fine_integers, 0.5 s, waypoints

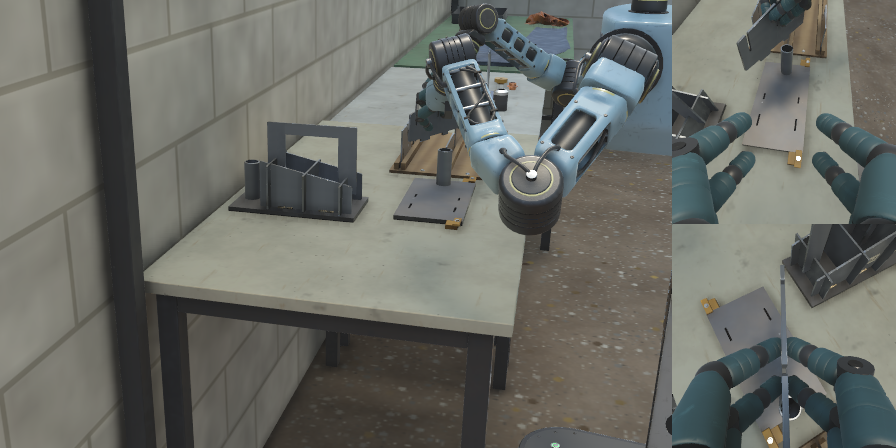R 470 -143 192, 23 54 -81, 93 -36 2, 0, tips 19 -7 130, 19 7 130, -19 7 130, -19 -7 130. L 387 95 227, 21 -74 -65, -96 -27 0, 50, tips 18 33 131, 19 -33 131, -19 -33 131, -19 33 131. Base. Camera -19 1656 597, 35 -87 -35, -93 -38 1
46966,-14277,19161,-22328,-15417,-7340,0,1851,-651,13002,1857,682,13031,-1857,680,13046,-1857,-654,13030,38660,9545,22669,19665,-14851,9132,5037,1844,3313,13101,1857,-3344,13132,-1857,-3288,13095,-1857,3288,13095,0,0,0

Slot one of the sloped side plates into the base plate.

48756,-6723,17146,-18269,-19069,-6144,0,1855,1622,11557,1857,-2796,10330,-1857,-2866,10201,-1857,2758,10387,38632,9605,22676,19697,-14848,9113,5052,1845,3381,13095,1857,-3406,13129,-1857,-3301,13091,-1857,3298,13091,14,-2,-3
